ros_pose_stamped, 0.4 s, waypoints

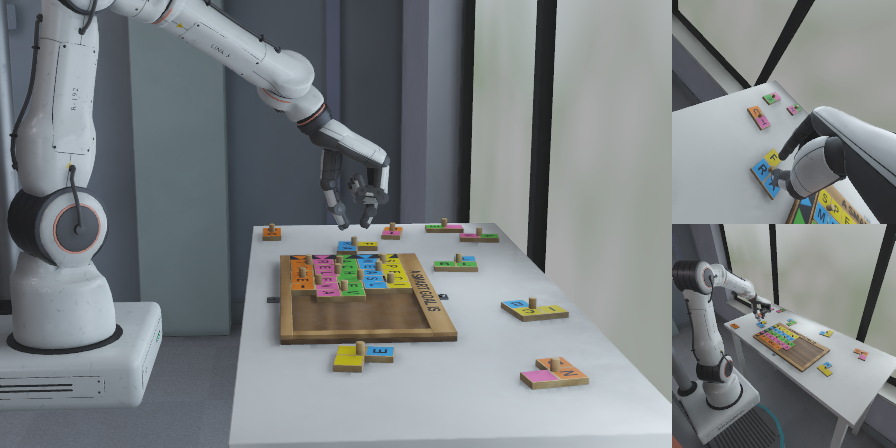R 525 319 60, 0 0 -100, 97 26 0, 7, tips 21 46 176, 22 87 179, 9 62 105, -14 57 94, -30 55 84. Base. Camera 384 -1474 448, 6 97 -22, 100 -6 0
pose: {position: {x: 0.5254, y: 0.3186, z: 0.0601}, orientation: {x: 0.609, y: 0.793, z: 0.000, w: 0.001}}
gripper: {position: 0.0070}
thumb: {thumb_x: 0.0213, thumb_y: 0.0462, thumb_z: 0.1762}
index: {index_x: 0.0218, index_y: 0.0872, index_z: 0.1786}
middle: {middle_x: 0.0093, middle_y: 0.0618, middle_z: 0.1054}
ring: {ring_x: -0.0141, ring_y: 0.0571, ring_z: 0.0935}
little: {little_x: -0.0301, little_y: 0.0553, little_z: 0.0843}
base: {forward: 0.0000, left: 0.0000, turn_left: 0.000}

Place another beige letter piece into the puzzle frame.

pose: {position: {x: 0.5260, y: 0.3185, z: 0.0363}, orientation: {x: 0.609, y: 0.793, z: 0.001, w: 0.001}}
gripper: {position: 0.0071}
thumb: {thumb_x: 0.0212, thumb_y: 0.0461, thumb_z: 0.1762}
index: {index_x: 0.0216, index_y: 0.0871, index_z: 0.1786}
middle: {middle_x: 0.0092, middle_y: 0.0618, middle_z: 0.1056}
ring: {ring_x: -0.0142, ring_y: 0.0570, ring_z: 0.0936}
little: {little_x: -0.0296, little_y: 0.0553, little_z: 0.0843}
base: {forward: 0.0000, left: 0.0001, turn_left: 0.000}
